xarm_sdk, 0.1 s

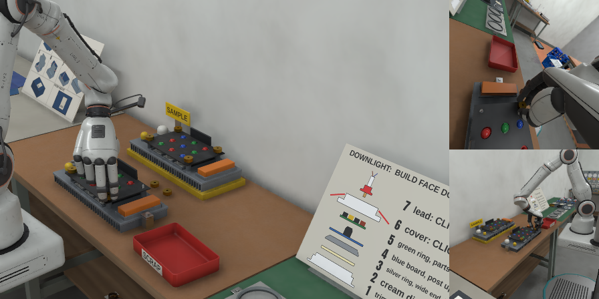R 415 52 78, 0 0 -100, -62 -78 0, 12, tips 16 50 176, 34 81 177, 8 86 178, -15 61 79, -31 60 72. Base. Camera -459 -1275 909, 64 65 -41, 72 -69 1
arm.set_servo_cartesian([414.8, 52.4, 77.5, -179.9, -0.2, -38.6])
arm.set_gripper_position(77)
arm.move_thumb(15.8, 49.9, 175.6)
arm.move_index(34.3, 81.3, 177.2)
arm.move_middle(8.0, 85.7, 177.7)
arm.move_ring(-14.5, 60.8, 79.3)
arm.move_little(-31.3, 59.7, 72.3)
base.move(0.0, 0.0, 0.0)

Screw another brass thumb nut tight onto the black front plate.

arm.set_servo_cartesian([412.7, 52.3, 77.1, -180.0, -0.2, -42.1])
arm.set_gripper_position(4)
arm.move_thumb(30.8, 88.0, 158.7)
arm.move_index(30.1, 64.3, 170.2)
arm.move_middle(7.4, 64.9, 167.7)
arm.move_ring(-15.0, 61.5, 78.9)
arm.move_little(-30.7, 59.6, 72.4)
base.move(-0.1, 0.1, 0.0)
